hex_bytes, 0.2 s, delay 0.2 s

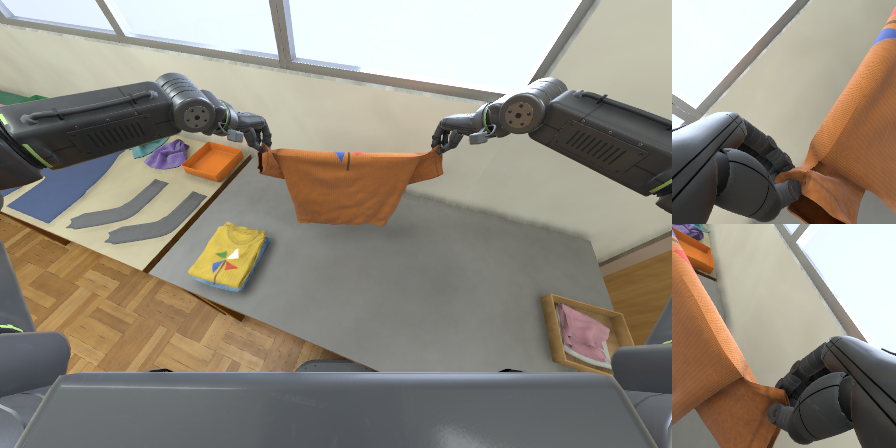R 258 351 476, -7 99 13, -45 -14 88, 0, tips 13 37 102, 18 47 105, 3 46 105, -11 42 102, -24 43 91. L -182 350 480, 7 99 12, -48 14 -87, 0, tips 14 -37 102, 17 -50 106, 4 -48 105, -11 -43 102, -23 -46 92. Base. Head 0 54. Camera 1549, 0 82 58, 100 0 0

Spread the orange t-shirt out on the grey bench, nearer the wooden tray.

7FF80B7BC800800800FFF8008008008008008008008008008008008008008008007F87FB7BE800800800FFD800800800800800800800800800800800800800800800800800800800800
